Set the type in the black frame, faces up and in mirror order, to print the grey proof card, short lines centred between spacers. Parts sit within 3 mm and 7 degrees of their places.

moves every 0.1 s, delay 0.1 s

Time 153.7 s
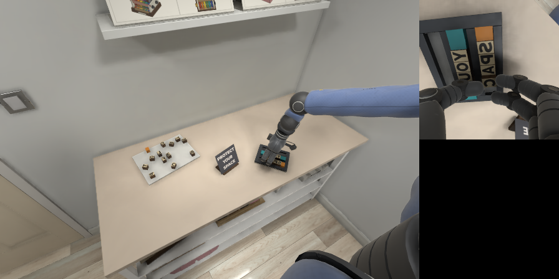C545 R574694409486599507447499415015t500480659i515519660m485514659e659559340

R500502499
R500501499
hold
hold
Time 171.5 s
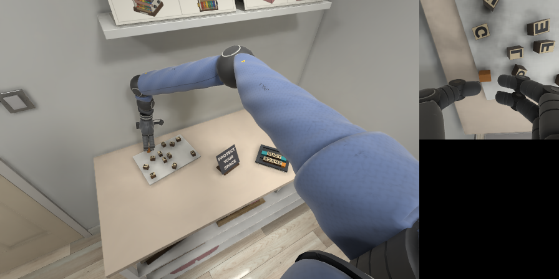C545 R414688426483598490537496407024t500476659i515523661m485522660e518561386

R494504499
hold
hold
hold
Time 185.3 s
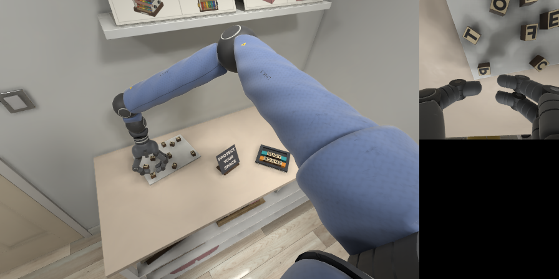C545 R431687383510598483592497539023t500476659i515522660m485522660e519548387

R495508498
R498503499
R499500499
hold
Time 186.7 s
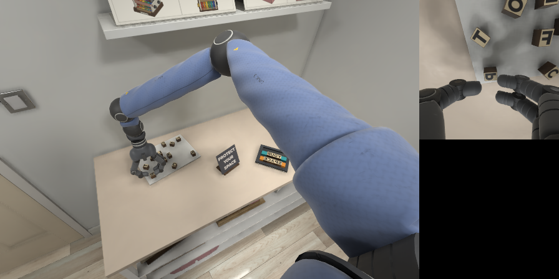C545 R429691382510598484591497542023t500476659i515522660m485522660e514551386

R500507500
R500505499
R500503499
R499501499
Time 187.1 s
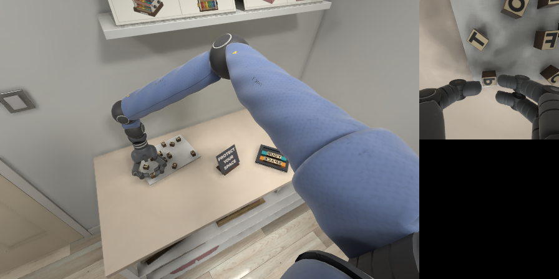C545 R430694383510598483591497542023t500476659i515522660m485522660e514553385

hold
hold
hold
Rt500505500i500494500m500495500
R500499499
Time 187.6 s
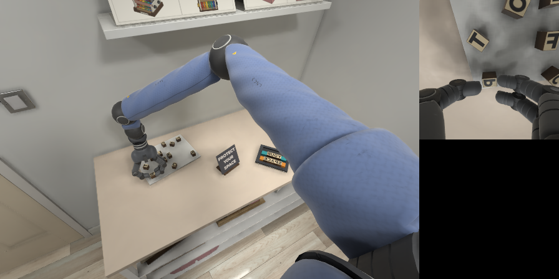C545 R429695383510598484591497542023t500477659i515522660m485522660e514554385

Rt500505500i500494500m500495500
Rt500500499i500499499m500500499
Rt500502497i500497498m500500499
Rt500503497m500499499
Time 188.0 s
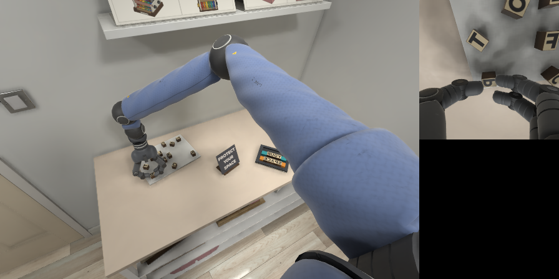C545 R429695383510598484591497542017t500479660i515519661m485517660e514554385

hold
R499496498t500504498i500495498m500498499
R499492498
R500488499
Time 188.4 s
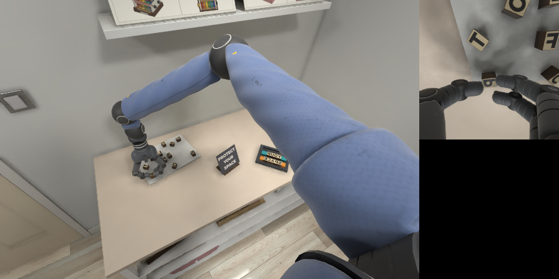C545 R429694383510598484591497542016t500479659i515519661m485516659e514553385

R500485499m500499500
R500481499
R502478499500501500500
R507476501500503500500
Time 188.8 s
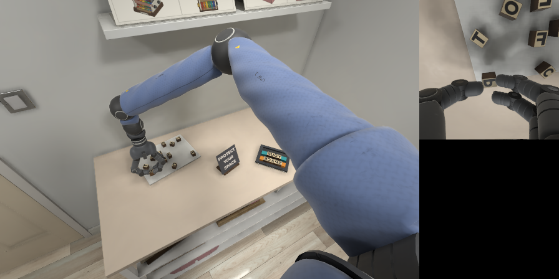C545 R430688383510598484591497542015t500479659i515519661m485515659e515550386

R517477502500507500500e523486505
R529480505500512500500
R540483508500517499500
R548484510500521499500
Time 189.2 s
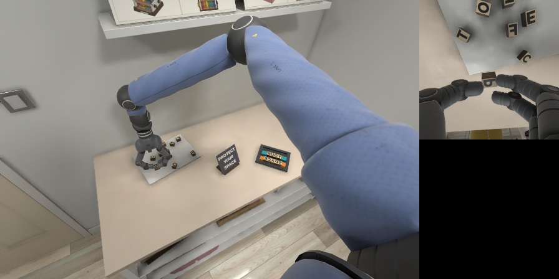C545 R439679385508598483596497529015t500479659i515519661m485515659e526543388

R552482511500522499500
R554479511500523499500
R553476510500523499500e565492499
R553475510500523499500e563489495
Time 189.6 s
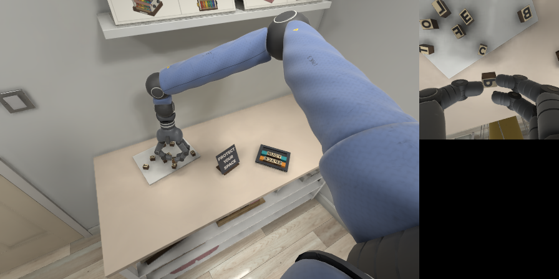C545 R461671390503598482600497496015t500479659i515519661m485515659e552541390

R553476511500523499500
R553477511500523499500
R554481511499523499500
R554486511499523498500
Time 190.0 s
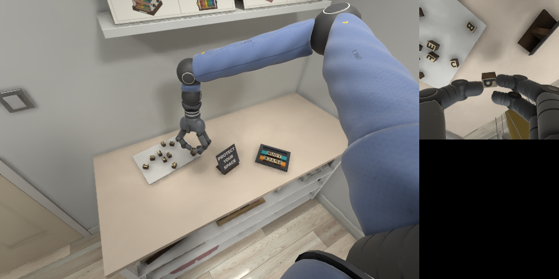C545 R483661395497598482593496463015t500479659i515519661m485515659e580536387

R553492510500523498500e555500483
R552496510500523499500
R553498510499523499500
R554499510499523499500
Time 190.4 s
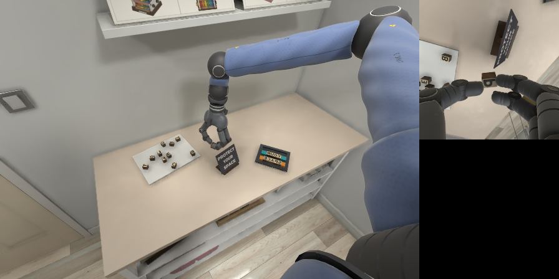C545 R506658400492598484575495434015t500479659i515519661m485515659e605537379

R554501511500523498500e546507477
R553504511500522498500e544507476
R553509511500522499500e543510474
R553515510500523499500e542514473
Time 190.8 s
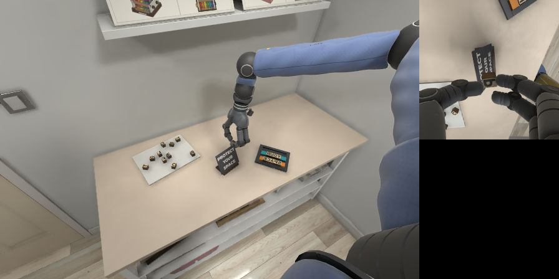C545 R528660405489598486549493413015t500479659i515519661m485515659e625540369

R553515510500523499500e536515474
R553513510499523499500e534513474
R553511510500523499500t500503499i500494497e532511473
R553511510500523499500e530510473
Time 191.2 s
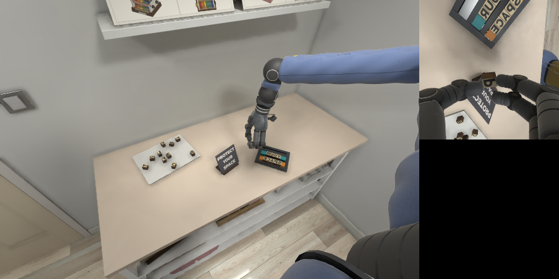C545 R551667410485598489516491402015t500479659i515519661m485515659e642546357

R553512510500523499500e529512473
R553513510500523499500e527511474
R553514510500523499500e523508476
R553515511500523500500
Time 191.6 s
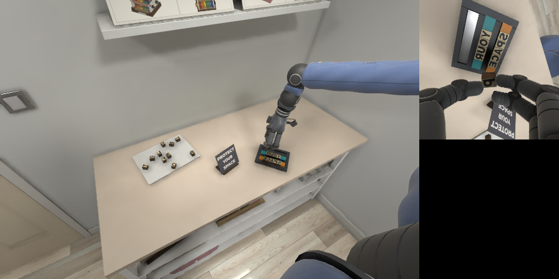C545 R573673415483598494482491402015t500479659i515519661m485515659e654550345

R550517510500521500500
R544519508500519500500
R533519506500515499500
R523518504500511499500
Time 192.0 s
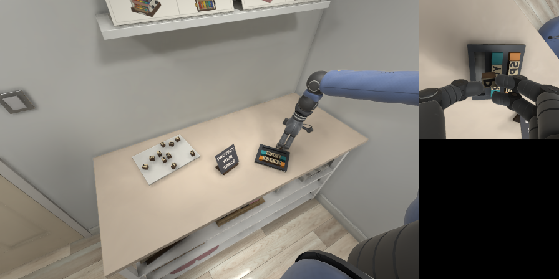C545 R593681420482598498454489412015t500479659i515519661m485515659e662553337

R514515502500506499500
R507512500501503500500
R502506499501502500500
hold
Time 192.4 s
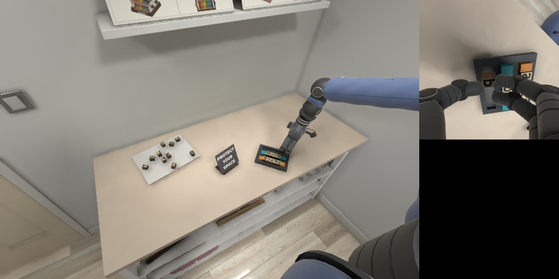C545 R599688421482598499447489416015t500479659i515519661m485515659e663556335

hold
hold
hold
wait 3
R498502498500499497500
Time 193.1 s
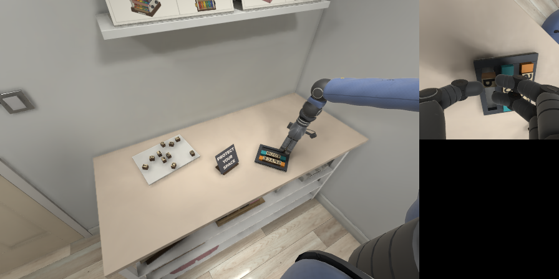C545 R599688421482598500446490416015t500479659i515519661m485515659e663556335

R498506498499499495500
R498508499
R499507499e494500508
R500505499
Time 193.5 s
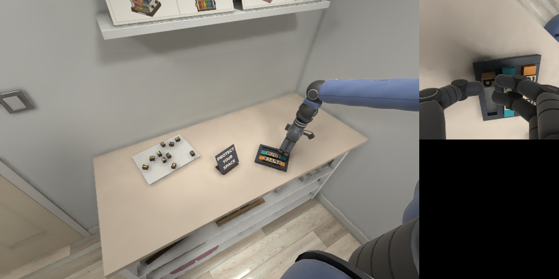C545 R599692421486599498447491416015t500479659i515519661m485515659e661557338

R500501499
R501501499
hold
R499499499502500499500
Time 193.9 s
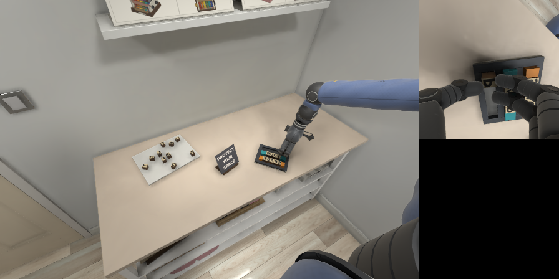C545 R599693421486599498447491416015t500479659i515519661m485515659e660556339

R499500498503500498500
R499501497503500498500
R499503497503500499500
R499503498503500499500
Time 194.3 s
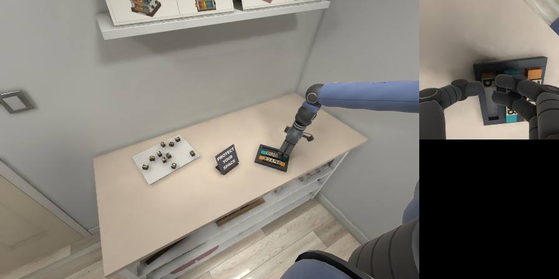C545 R599694421488599502447495416015t500479659i515519661m485515659e661557338

R500502498
hold
R500499499
hold
